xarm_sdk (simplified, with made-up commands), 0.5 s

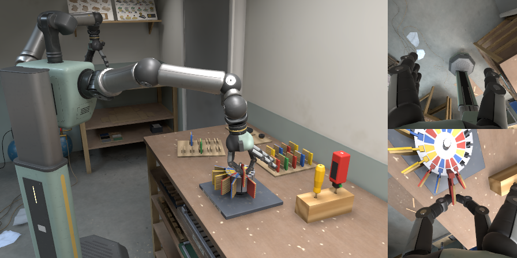R -31 -888 161, 8 -14 -99, 37 -91 16, 3, tips 0 -9 146, 23 104 128, 0 12 147, -23 104 128. L 606 239 375, 0 0 -100, 0 -100 0, 126, tips 0 76 145, 23 -74 147, 0 -74 147, -23 -74 147. Base. Camera -987 -1121 678, 86 38 -35, 40 -92 -1
right.set_servo_cartesian([-31.0, -887.7, 160.6, 170.7, -0.9, 22.5])
right.set_gripper_position(18)
right.move_thumb(0.0, -8.6, 145.7)
right.move_index(23.0, 103.8, 128.0)
right.move_middle(0.0, 11.8, 147.1)
right.move_ring(-23.0, 103.8, 128.0)
left.set_servo_cartesian([605.7, 238.7, 375.1, -179.9, 0.1, 0.0])
left.set_gripper_position(850)
left.move_thumb(0.0, 75.7, 144.9)
left.move_index(23.0, -74.1, 146.5)
left.move_middle(0.0, -74.1, 146.5)
left.move_ring(-23.0, -74.1, 146.5)
base.move(0.0, 0.0, 0.0)

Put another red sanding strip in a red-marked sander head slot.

right.set_servo_cartesian([-31.3, -887.9, 137.4, 171.0, -0.9, 22.4])
right.set_gripper_position(0)
right.move_thumb(0.0, 2.1, 140.6)
right.move_index(23.0, 103.4, 128.4)
right.move_middle(0.0, -3.6, 140.4)
right.move_ring(-23.0, 103.4, 128.4)
left.set_servo_cartesian([605.7, 238.9, 375.1, -179.9, 0.2, 0.0])
